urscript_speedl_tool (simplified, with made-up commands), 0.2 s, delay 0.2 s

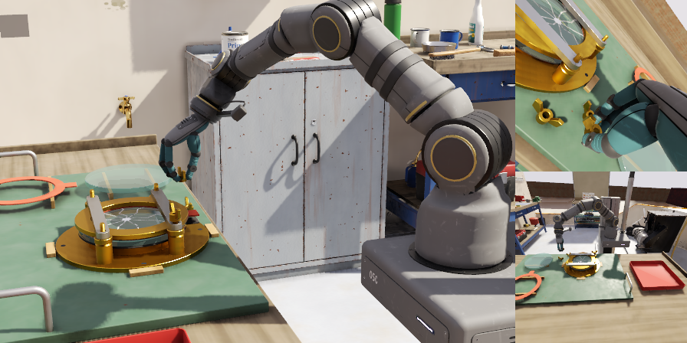R -147 401 1330, 0 100 0, -95 0 -30, 10, tips 13 27 104, 18 49 105, 4 50 106. Base. Camera 476, 0 29 96, 100 1 0

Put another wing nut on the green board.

speedl(in_tool([0.000, 0.003, 0.050, 0.00, 0.00, 0.00]), a=5)
rq_move(255)
set_thumb([-0.002, -0.013, 0.006])
set_index([0.003, 0.009, 0.007])
set_middle([0.000, 0.009, 0.004])
set_base([0.000, 0.000, 0.00])
